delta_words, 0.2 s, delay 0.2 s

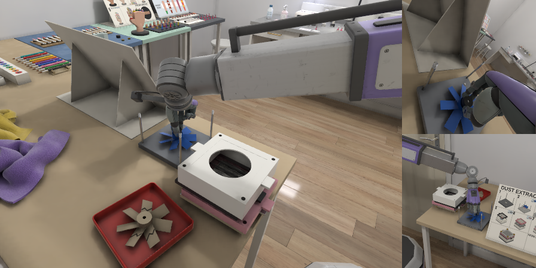R -51 400 575, 0 100 0, 5 0 100, 14, tips 10 33 121, 26 60 122, 5 64 123, -8 29 64, -17 31 56. Base. Camera 1216, 3 58 81, 100 -5 0

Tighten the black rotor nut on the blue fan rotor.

R right 1 up 1 ccw 7 close 1t500499500i500501500m500501500r500500500l500500499 B500500500
